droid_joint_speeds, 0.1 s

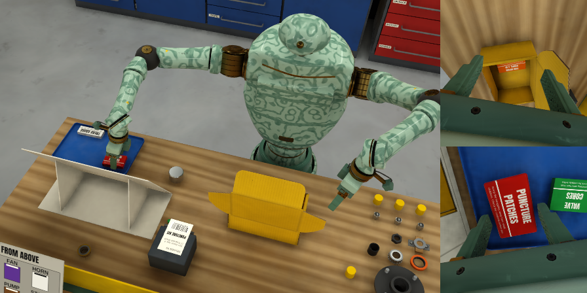R joints 123 79 -122 86 -125 96 -116, 461 -585 29, 1 -18 -98, -100 -7 0, 65. L joints 137 38 -119 84 -80 90 -101, 570 199 213, 7 -26 -96, 92 -35 16, 81. Torso joints 251. Base. Camera 1461 48 1359, -65 -16 -75, -25 97 1

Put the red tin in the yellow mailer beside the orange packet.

[-0.01, 0.02, 0.00, 0.01, 0.00, -0.02, 0.02, 0.43, 0.00, 0.01, 0.00, 0.01, 0.00, 0.00, 0.00, 0.26, 0.000, 0.000, 0.000, 0.00]
